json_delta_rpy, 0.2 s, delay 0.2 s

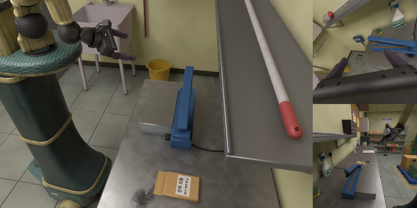R 464 11 384, 63 63 -46, 54 -77 -34, 110. Camera 779 -738 783, -20 73 -65, 97 26 -1

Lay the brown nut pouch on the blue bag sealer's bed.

{"arm": {"position": {"x": 28.1, "y": -25.9, "z": -22.6}, "rotation": {"roll": -1.9, "pitch": 0.3, "yaw": -1.4}}}
